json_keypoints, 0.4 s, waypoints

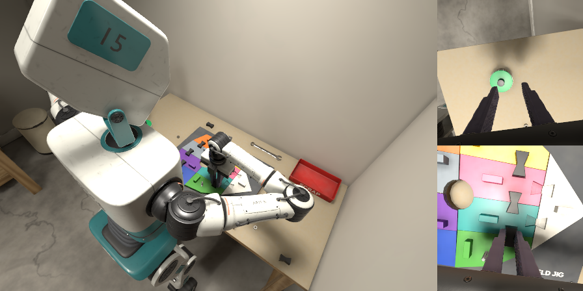R 318 -129 43, 0 0 -100, 6 -100 0, 18. L 379 390 137, 0 -1 -100, 100 6 0, 46. Base. Camera -92 -421 882, 52 38 -76, 63 -78 5
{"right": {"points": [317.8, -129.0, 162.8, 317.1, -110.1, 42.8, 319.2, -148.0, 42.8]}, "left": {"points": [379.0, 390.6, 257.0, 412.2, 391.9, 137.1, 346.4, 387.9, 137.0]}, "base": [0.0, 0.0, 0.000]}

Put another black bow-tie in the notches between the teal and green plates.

{"right": {"points": [317.9, -128.8, 149.4, 317.3, -118.8, 29.4, 318.4, -138.8, 29.4]}, "left": {"points": [379.1, 390.7, 256.9, 412.3, 392.1, 137.0, 346.4, 388.1, 136.9]}}
